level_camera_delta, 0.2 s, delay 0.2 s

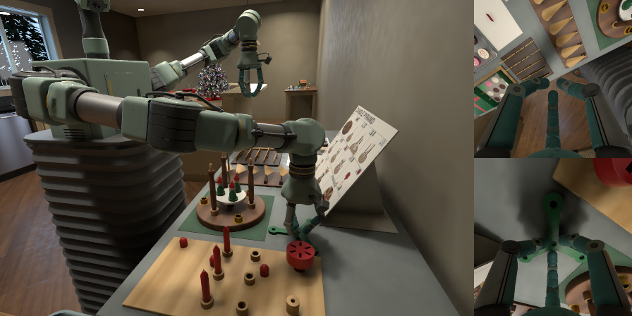R 143 382 529, 0 100 0, -97 0 25, 20, tips 0 -16 144, 17 9 145, -17 9 145. L 47 79 974, 0 100 0, -25 0 -97, 14, tips 0 15 147, 13 -8 147, -13 -8 147. Base. Camera 401, -1 33 94, 100 4 0

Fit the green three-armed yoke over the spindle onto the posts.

R497491500500500500485t500505498i490495495m511495495 L501500500500500500500t500500500i500500500m500500500 B500500500
